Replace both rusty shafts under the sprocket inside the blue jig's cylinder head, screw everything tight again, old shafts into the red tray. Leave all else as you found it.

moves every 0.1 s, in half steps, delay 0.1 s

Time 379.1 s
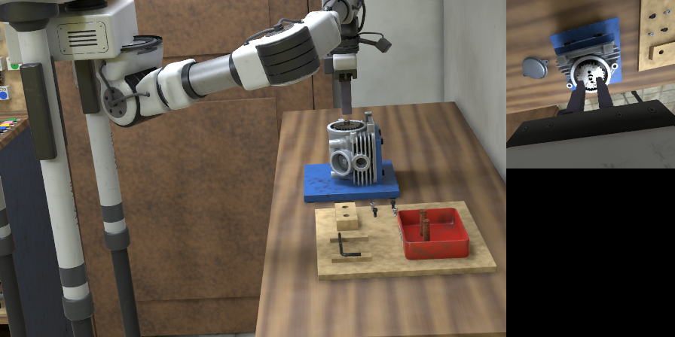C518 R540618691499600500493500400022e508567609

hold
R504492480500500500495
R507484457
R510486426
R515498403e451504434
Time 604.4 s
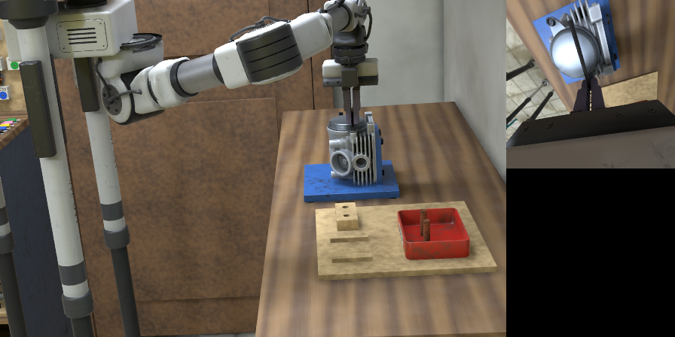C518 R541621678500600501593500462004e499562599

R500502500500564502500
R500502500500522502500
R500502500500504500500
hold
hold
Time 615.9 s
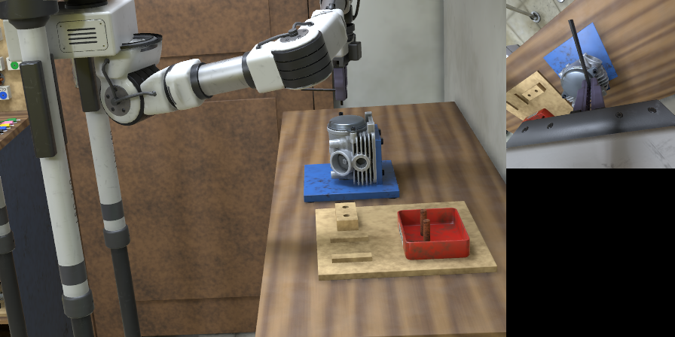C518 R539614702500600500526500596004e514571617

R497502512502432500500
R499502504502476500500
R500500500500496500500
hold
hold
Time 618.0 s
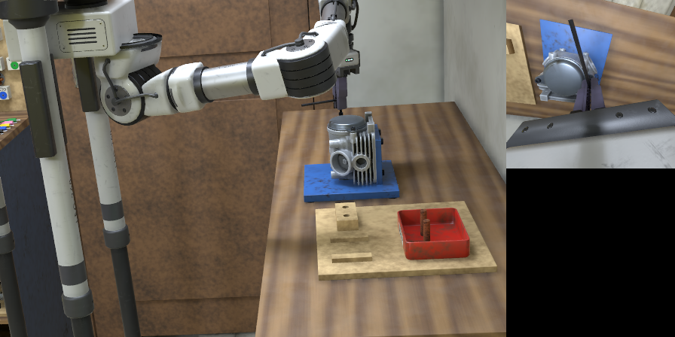C518 R538619705500600500481500598004e515575619

R500502500500614500500e494474499
R500502500500614500500
R500502500500616500500e492470498
R500502500500616500500
R500502500500616500500e493472503
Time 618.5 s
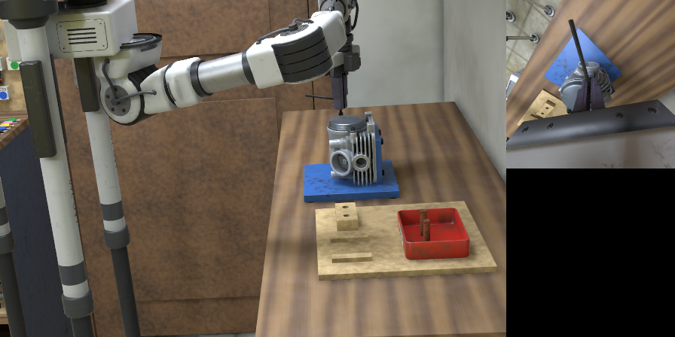C518 R538620705500600500578500563004e513568619

R500502500500616502500
R500502500500616502500e491468502
R500502500500616500500
R500502500500614500500
R500502500500614500500e500498502
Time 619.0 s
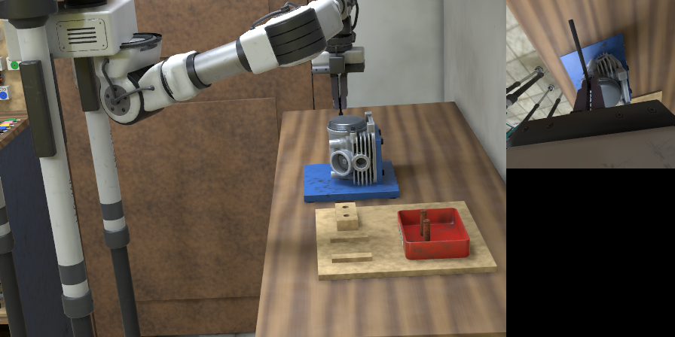C518 R538620704500600500592500461004e511560619

R500502500500616500500
R500502500500616500500e502506500
R500502500500616500500
R500502500500616500500e498496500
R500502500500616500500e502508498
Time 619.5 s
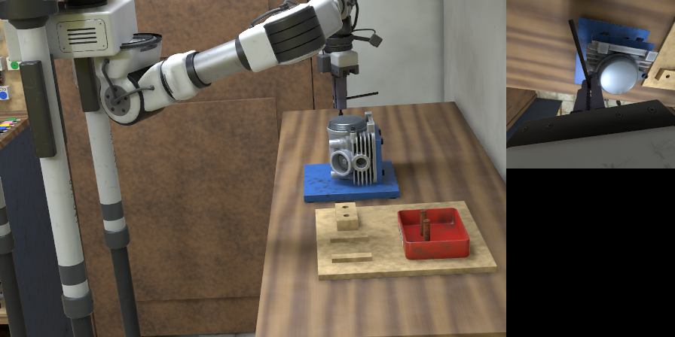C518 R538620704500600500509500400004e511560619

R500502500500616500500
R500502500500616500500e500504498
R500502498500616500500
R500502498500614500500
R500500500500608500500
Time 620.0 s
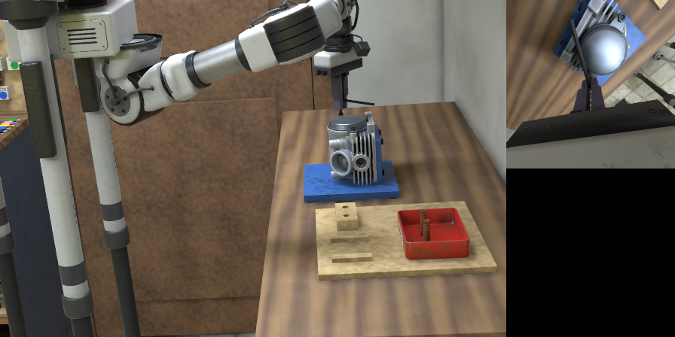C518 R538620704500600501416500446004e511559619

R500494500498568500500
R500488500498516500500
R500490500500454500500
R500496500500408500500e509526496
R502500498500388500500
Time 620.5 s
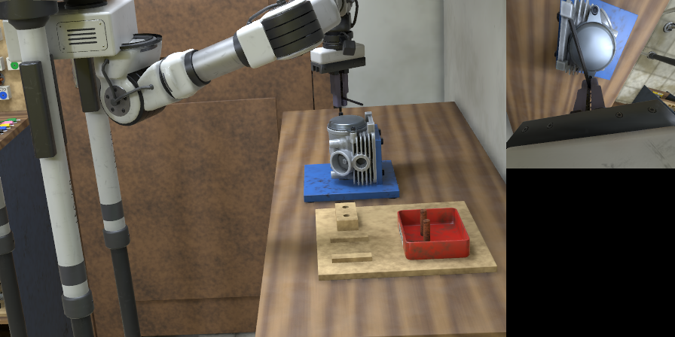C518 R538618704500600500413500450004e511558620

R500500500500382500500e511532498
R500500500500382500500
R500500500500382500500e506516501
R500500500500384500500e502510498
R500500500500384500500
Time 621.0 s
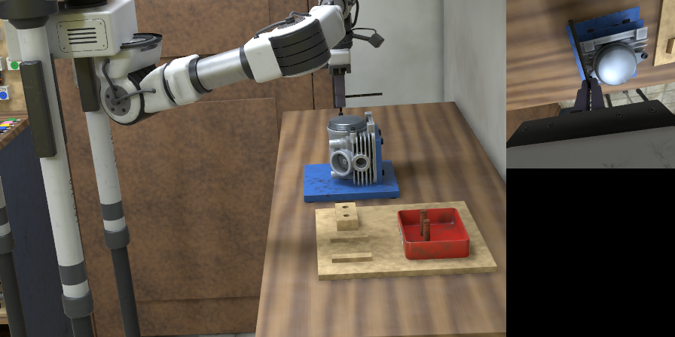C518 R538618704500600500505500400004e513566619

R500500500500382500500e508526502
R500500500498382500500
R500500500498382500500e506522501
R500502500500382500500
R500500500500382500500e505524503
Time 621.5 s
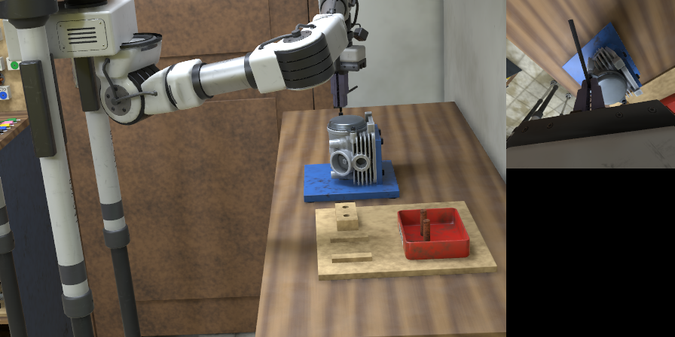C518 R538618704500600500595500469004e515574619

R500500500500382500500e504520501
R500500502500382500500e498490500
R500500502500384500500e497486497
R500500500500384500500
R500500500500382500500e502510500
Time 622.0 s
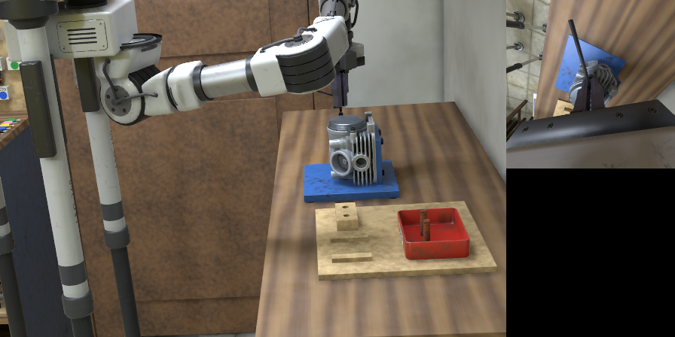C518 R538618705500600500578500562004e515574620

R500500500500382500500e497486497
R500498500500382500500e497490495
R500500500500382500500
R500502500500382500500e500502500
R500500500500382500500e497486497
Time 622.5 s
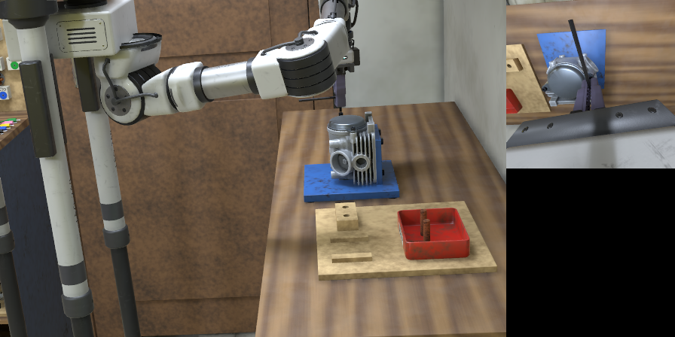C518 R538618705500600500479500598004e516576620

R500498500500390500500e498496498
R500502500500432500500
R500506500500476500500
R500508500
R500508500
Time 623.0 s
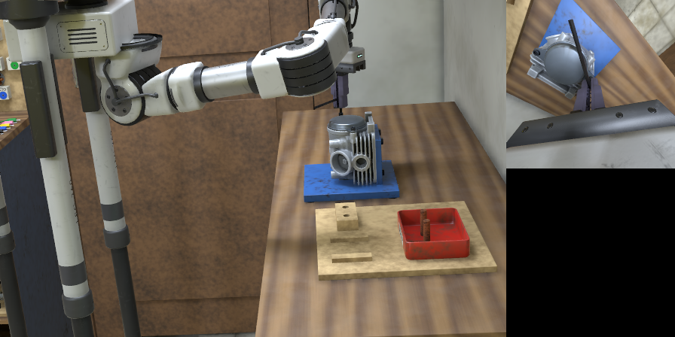C518 R538619705500600500425500566004e515575620

R500506500
hold
hold
R500502500500548500500e498490500
R500502500500596500500
R500502500500616500500e495476497
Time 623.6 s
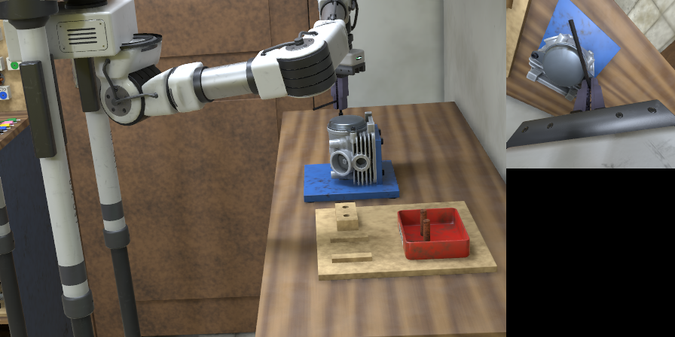C518 R538620705500600500444500583004e515574619

R500502500500618500500
R500502500500618500500e492470498
R500502500500616500500
R500502500500616500500e493472503
R500502500500618500500
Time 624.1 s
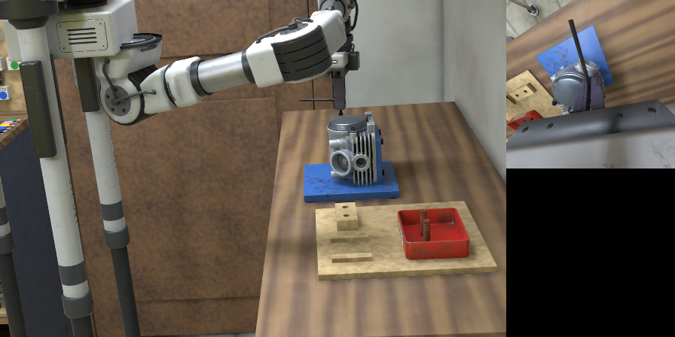C518 R538620705500600500547500588004e513567619

R500502500500618500500e490470498
R500502500502618500500e489466502
R500502500500618500500
R500502500500618502500e500498500
R500502500500618500500
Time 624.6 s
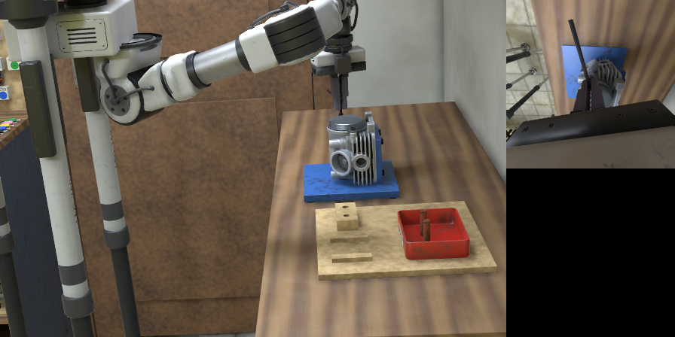C518 R538620704500600500600500497004e511561619

R500502500500618500500e502510498
R500502500500616500500
R500502500500616500500
R500500500500618500500e501506496
R500500500500618500500
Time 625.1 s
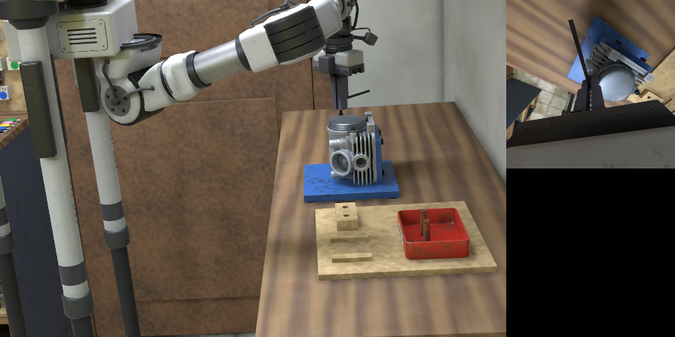C518 R538620704500600500543500410004e511561619

R500500500500618500500e502506498
R500500500500618500500
R500500500500618500500
R500500498500618500500e500506498
R500500498500616498500
